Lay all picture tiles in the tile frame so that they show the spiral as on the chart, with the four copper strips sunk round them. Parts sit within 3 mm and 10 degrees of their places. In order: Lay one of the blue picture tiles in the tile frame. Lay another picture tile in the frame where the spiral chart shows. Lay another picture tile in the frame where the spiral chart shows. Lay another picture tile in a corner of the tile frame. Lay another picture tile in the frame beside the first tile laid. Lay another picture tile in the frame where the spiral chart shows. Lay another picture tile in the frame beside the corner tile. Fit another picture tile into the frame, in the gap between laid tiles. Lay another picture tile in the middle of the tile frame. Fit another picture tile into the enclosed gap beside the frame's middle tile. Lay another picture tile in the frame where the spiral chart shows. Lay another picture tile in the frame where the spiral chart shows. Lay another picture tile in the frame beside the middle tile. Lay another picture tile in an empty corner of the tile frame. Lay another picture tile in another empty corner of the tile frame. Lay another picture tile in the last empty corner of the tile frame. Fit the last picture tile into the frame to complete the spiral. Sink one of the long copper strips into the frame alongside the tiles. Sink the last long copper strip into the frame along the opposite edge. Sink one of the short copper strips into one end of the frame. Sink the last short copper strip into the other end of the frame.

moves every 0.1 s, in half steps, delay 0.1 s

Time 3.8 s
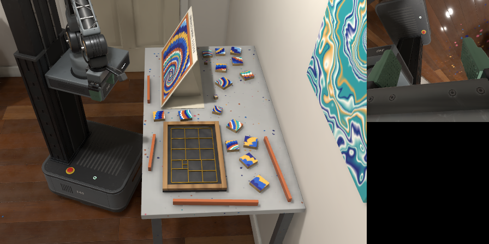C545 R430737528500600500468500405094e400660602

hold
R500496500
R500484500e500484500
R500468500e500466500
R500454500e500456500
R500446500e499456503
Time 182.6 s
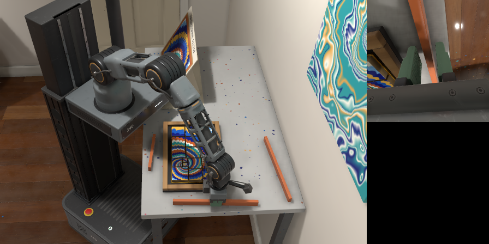C545 R533789441500600500499500400025e489680482

R500500500500500500475
hold
hold
hold
hold
hold
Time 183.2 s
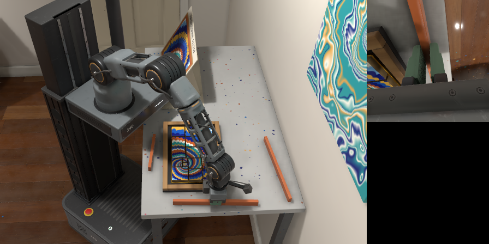C545 R533789441500600500499500400011e489680482

hold
hold
R500482500
R501464499
R501452499
R499452504500502500500
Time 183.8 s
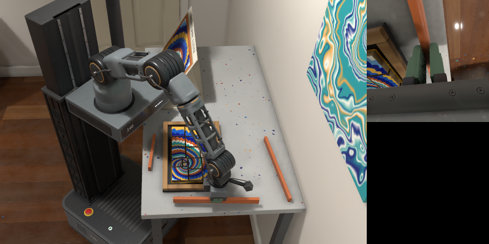C545 R533784441500600500499500400010e488677483

R490456513500510500500
R479466527500522500500
R460482553501542501500
R444494574501560501500
R432498590500572500500
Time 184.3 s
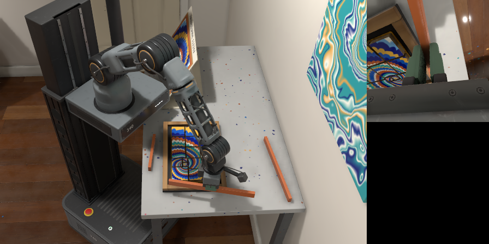C545 R527776449500600500477500403010e484667488

R428498594500576500500
R428500597501576501500
R428500597501578501500
R428500597501578501500
R428502594501578501500
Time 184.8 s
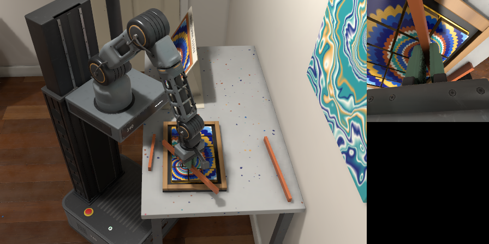C545 R508776474501600500419500441010e477653498

R432506590501574501500
R439510580500566500500
R453512560500548500500
R471512539500532500500
R488508519501516501500
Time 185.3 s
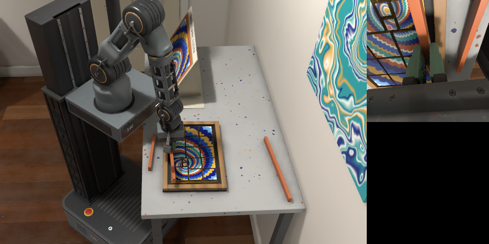C545 R492778494501600499400501493010e474647506

hold
hold
hold
R500508500501500499500
R501518501504500499500
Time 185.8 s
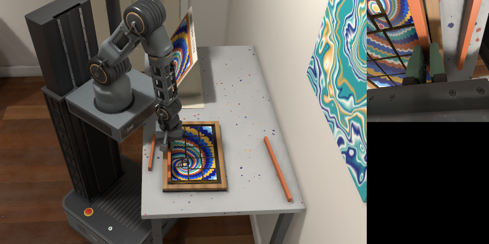C545 R492779496500600500400500498010e475647507

R500520500
R500516500
R500508497
R500504497
R500504497497500500500
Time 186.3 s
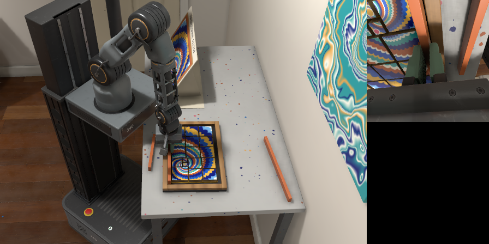C545 R492783496501600502400501498010e478650504

R500506500494500500500
R499506501
R497504500
R497506500
R499508501
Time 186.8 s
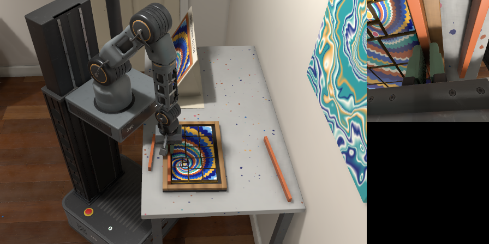C545 R491784496501600499400501498010e479651504

R500510500
R500508500
hold
hold
hold
